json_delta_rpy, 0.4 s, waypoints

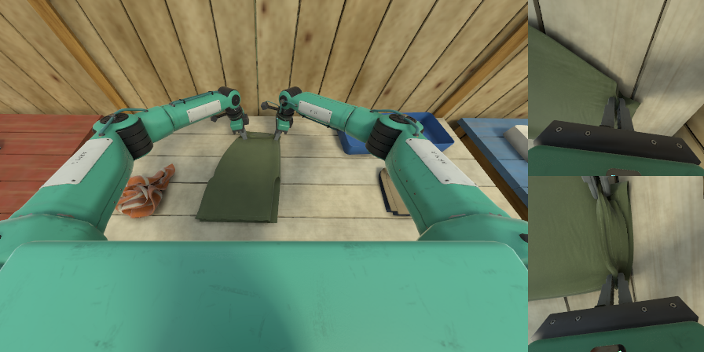R 732 -59 819, 1 21 -98, 100 -1 0, 8. L 736 93 818, 1 -21 -98, 100 0 1, 6. Base. Head 0 58. Camera 125 0 1436, 53 0 -85, 0 -100 0

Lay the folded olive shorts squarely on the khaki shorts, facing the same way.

{"right": {"position": {"x": -1.6, "y": -1.7, "z": -5.2}, "rotation": {"roll": -0.4, "pitch": 0.5, "yaw": 0.1}, "grip": 0.04}, "left": {"position": {"x": 1.4, "y": -0.1, "z": 5.5}, "rotation": {"roll": 0.4, "pitch": 0.8, "yaw": -0.5}, "grip": 0.19}, "base": {"forward": 0.0, "left": -0.1, "turn_left": 0.0}, "head": {"pan": -0.1, "tilt": -0.1}}
